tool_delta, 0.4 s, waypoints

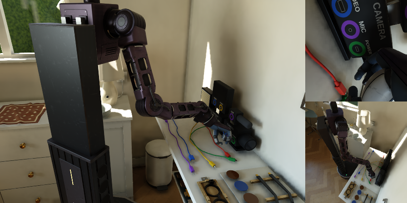R 333 548 793, 15 86 -49, 98 -6 20, 5, tips 15 26 91, 15 52 92, 5 36 62, -8 34 56, -17 33 50. Base. Camera 592, 0 39 92, 100 -1 0

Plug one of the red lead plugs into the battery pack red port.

R517506543495500491499t500500500i500500500m500500500r500500500l500500500 B500500500
